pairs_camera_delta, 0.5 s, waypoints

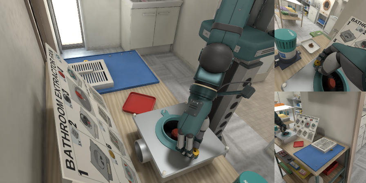R 145 150 452, 15 88 45, -76 39 -51, 15, tips 10 30 123, 21 63 126, 4 57 125. Base. Camera 496, 5 -77 -64

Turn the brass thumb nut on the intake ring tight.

position x=+2 y=+2 z=-2 rotation rx=+12.1 ry=-33.9 rz=-3.4 grip=+12 thumb thumb_x=+4 thumb_y=-4 thumb_z=+1 index index_x=+0 index_y=+4 index_z=+0 middle middle_x=+0 middle_y=+11 middle_z=+0 | base forward=+0 left=+0 turn_left=+0.0
